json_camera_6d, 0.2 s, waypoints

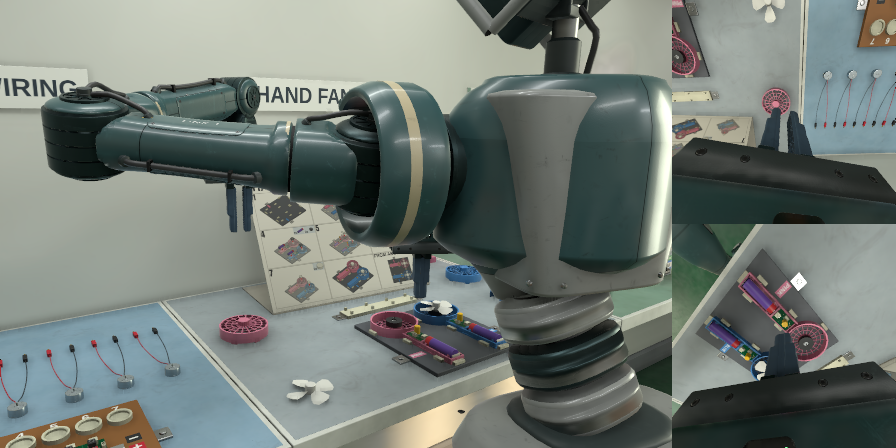R 151 119 935, -1 98 21, -100 0 -6, 0. L -162 0 877, -1 98 22, -95 6 -30, 12. Base. Camera 417, 1 -98 -21
{"right": {"position": [0.151, 0.119, 0.935], "rotation": [0.056, 0.209, -0.976, -0.998, 0.000, -0.058], "gripper": 0.000}, "left": {"position": [-0.162, 0.000, 0.877], "rotation": [0.308, 0.208, -0.928, -0.951, 0.057, -0.303], "gripper": 0.012}, "base": [0.000, 0.000, 0.000]}

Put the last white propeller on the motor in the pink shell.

{"right": {"position": [0.151, 0.119, 0.935], "rotation": [0.057, 0.209, -0.976, -0.998, 0.000, -0.058], "gripper": 0.000}, "left": {"position": [-0.162, 0.000, 0.877], "rotation": [0.308, 0.209, -0.928, -0.951, 0.057, -0.303], "gripper": 0.012}, "base": [0.000, 0.000, 0.037]}
